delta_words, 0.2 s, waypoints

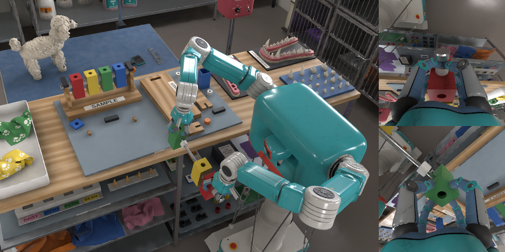R 18 1042 1083, -10 98 16, -51 -19 84, 43, tips 0 -27 122, 27 0 122, 0 29 122, -29 0 122. L 166 1125 843, -14 97 22, -24 18 -95, 36, tips 0 10 121, 10 0 123, 0 -40 122, -40 0 122. Base. Camera 1256, 4 69 73, 100 -6 0

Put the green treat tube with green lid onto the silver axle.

R right 6 down 2 near 8 tipaway 0 close 15t500533480i457501468m501455468r544500468 L up 1 tipaway 1 close 15t502478484i462508462m510541479r542505477 B500500500
